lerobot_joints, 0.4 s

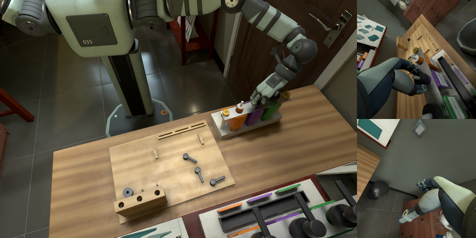R joints 170 36 41 88 78 -27 -37, 473 -328 1240, 1 0 -100, 96 -29 1, 81, tips 13 -10 103, 18 89 104, 3 90 105, -11 90 102. L joints 139 63 -28 49 -60 -74 -67, 385 580 947, 0 1 -100, -49 87 1, 33, tips 13 -16 105, 20 -61 106, 5 -62 106, -9 -34 48. Torso joints 697. Base. Camera 812 277 1536, -54 1 -84, 7 100 -3
{"right_j1.pos": 169.5, "right_j2.pos": 36.5, "right_j3.pos": 40.5, "right_j4.pos": 88.3, "right_j5.pos": 78.1, "right_j6.pos": -26.6, "right_j7.pos": -37.4, "right_grip.pos": 100, "right_thumb_x.pos": 12.6, "right_thumb_y.pos": -10.4, "right_thumb_z.pos": 103.3, "right_index_x.pos": 17.7, "right_index_y.pos": 89.0, "right_index_z.pos": 104.3, "right_middle_x.pos": 3.3, "right_middle_y.pos": 89.6, "right_middle_z.pos": 105.3, "right_ring_x.pos": -10.5, "right_ring_y.pos": 89.9, "right_ring_z.pos": 102.2, "left_j1.pos": 138.8, "left_j2.pos": 63.4, "left_j3.pos": -28.1, "left_j4.pos": 49.2, "left_j5.pos": -59.6, "left_j6.pos": -74.5, "left_j7.pos": -67.0, "left_grip.pos": 41, "left_thumb_x.pos": 12.6, "left_thumb_y.pos": -15.8, "left_thumb_z.pos": 104.9, "left_index_x.pos": 19.8, "left_index_y.pos": -61.1, "left_index_z.pos": 105.5, "left_middle_x.pos": 5.0, "left_middle_y.pos": -61.5, "left_middle_z.pos": 105.7, "left_ring_x.pos": -8.6, "left_ring_y.pos": -34.2, "left_ring_z.pos": 48.5, "t1.pos": 697.2, "forward.pos": 0.0, "left.pos": 0.0, "turn_left.pos": 0.0}

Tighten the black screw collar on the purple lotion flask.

{"right_j1.pos": 169.5, "right_j2.pos": 36.5, "right_j3.pos": 40.5, "right_j4.pos": 88.2, "right_j5.pos": 78.1, "right_j6.pos": -26.6, "right_j7.pos": -37.4, "right_grip.pos": 100, "right_thumb_x.pos": 12.5, "right_thumb_y.pos": -10.3, "right_thumb_z.pos": 103.3, "right_index_x.pos": 17.8, "right_index_y.pos": 89.0, "right_index_z.pos": 104.3, "right_middle_x.pos": 3.3, "right_middle_y.pos": 89.6, "right_middle_z.pos": 105.3, "right_ring_x.pos": -10.6, "right_ring_y.pos": 89.9, "right_ring_z.pos": 102.2, "left_j1.pos": 145.7, "left_j2.pos": 42.6, "left_j3.pos": -61.3, "left_j4.pos": 80.7, "left_j5.pos": -59.3, "left_j6.pos": -27.1, "left_j7.pos": -48.1, "left_grip.pos": 55, "left_thumb_x.pos": 12.7, "left_thumb_y.pos": -10.5, "left_thumb_z.pos": 104.9, "left_index_x.pos": 19.8, "left_index_y.pos": -67.5, "left_index_z.pos": 105.5, "left_middle_x.pos": 5.0, "left_middle_y.pos": -67.0, "left_middle_z.pos": 105.7, "left_ring_x.pos": -8.6, "left_ring_y.pos": -34.1, "left_ring_z.pos": 54.3, "t1.pos": 697.2, "forward.pos": 0.0, "left.pos": 0.1, "turn_left.pos": 0.0}
